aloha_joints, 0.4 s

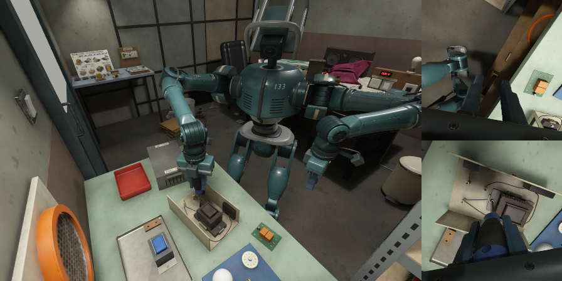R joints 109 18 -117 75 -66 75 37, 537 -92 162, 0 1 -100, -23 97 1, 32. L joints 117 62 -115 124 -80 83 133, 369 253 172, -1 0 -100, 97 -26 -1, 26. Torso joints 374. Base. Camera 925 177 662, -73 -40 -56, -46 89 -3
[2.038, 1.088, -2.001, 2.159, -1.393, 1.451, 2.322, 0.23, 1.905, 0.309, -2.048, 1.317, -1.150, 1.310, 0.638, 0.29, 0.374, 0.000, 0.000, 0.000]

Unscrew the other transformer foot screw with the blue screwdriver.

[2.038, 1.086, -2.001, 2.156, -1.392, 1.452, 2.322, 0.23, 1.838, 0.343, -1.942, 1.324, -1.253, 1.361, -0.288, 0.00, 0.374, 0.000, 0.000, 0.000]
